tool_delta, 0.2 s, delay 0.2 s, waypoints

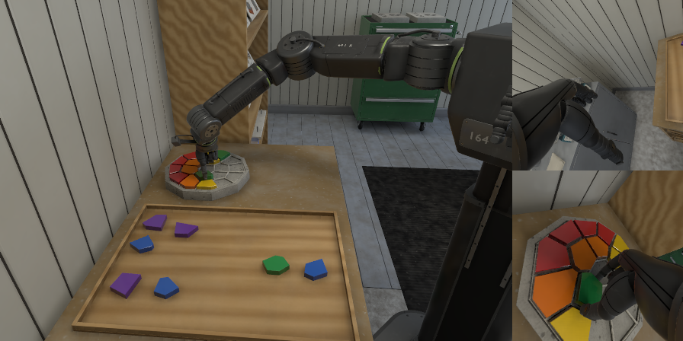R -161 537 905, 3 99 -14, -18 14 97, 29, tips 12 10 104, 12 65 105, 6 37 53, -9 35 47, -18 35 43. L 274 147 341, 0 100 0, 77 0 64, 81, tips 13 10 103, 18 -89 104, 3 -90 105, -11 -90 102, -24 -88 86. Base. Camera 586, -1 51 86, 100 1 0

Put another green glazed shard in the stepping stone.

R500496486500500499506t500495500i500507500m500500502r500499500l500500501 L500500500500500500500 B500500500
